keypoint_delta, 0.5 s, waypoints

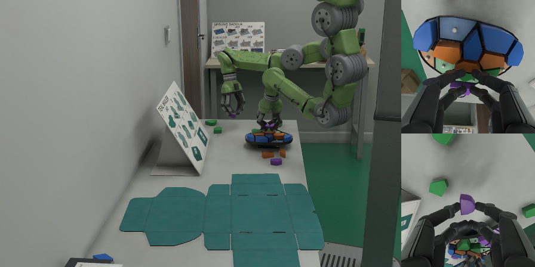R 134 680 2182, 11 97 -20, 86 0 51, 22, tips 18 -19 146, 18 19 146, -18 6 142, -18 -6 142. L 264 682 1993, -2 91 41, -100 0 -4, 9, tips 18 13 145, 18 -12 145, -18 -10 145, -18 11 145. Base. Camera 769, -1 34 94, 100 3 0

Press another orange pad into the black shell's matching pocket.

R496496496537500514498499515t500515494i500479492m500492496r500507497 L497519499512500502503500499t500501502i500498502m500496502r500503502 B500500500
